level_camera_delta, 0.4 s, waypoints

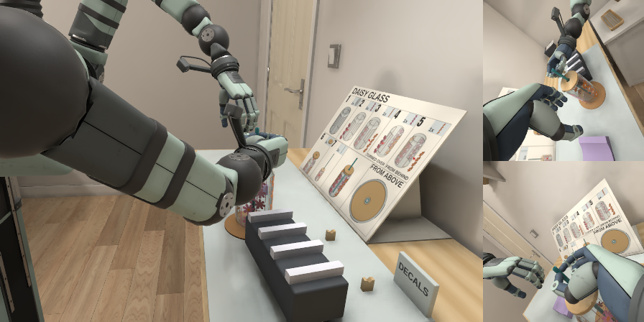R 35 156 606, -32 -4 95, 94 8 32, 1, tips 15 28 91, 16 45 92, 5 38 53, -8 36 47. L -13 159 705, 0 100 0, -63 0 78, 50, tips 13 -8 104, 18 -71 105, 3 -71 106, -11 -71 102. Base. Camera 356, 1 32 95, 100 -3 0

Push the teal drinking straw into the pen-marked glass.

R500500500500500500514t499490500i499513499m500498505r500498505 L500500500500500500501t500500500i500500500m500500499r500500500 B500500500
